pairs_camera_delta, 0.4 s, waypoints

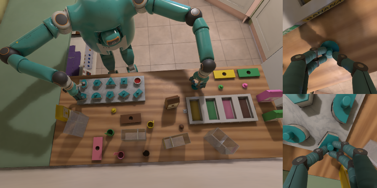R -390 9 1011, 9 37 92, 37 85 -38, 3, tips 0 -11 144, 12 13 146, -12 4 145. L 359 -64 1032, 6 34 94, -89 -40 20, 11, tips 0 14 145, 12 -15 146, -12 -14 146. Base. Camera 1841, -6 -35 -93

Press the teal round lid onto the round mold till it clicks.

R: position x=+1 y=+5 z=+12 grip=-3 thumb thumb_x=+0 thumb_y=+3 thumb_z=-1 index index_x=+0 index_y=-4 index_z=-1 middle middle_x=+0 middle_y=+1 middle_z=+0 | L: position x=+0 y=+1 z=+0 rotation rx=+0.1 ry=+0.0 rz=+0.0 grip=-3 thumb thumb_x=+0 thumb_y=+0 thumb_z=+0 index index_x=+0 index_y=+0 index_z=+0 middle middle_x=+0 middle_y=+6 middle_z=+0 | base forward=+0 left=+0 turn_left=+0.0
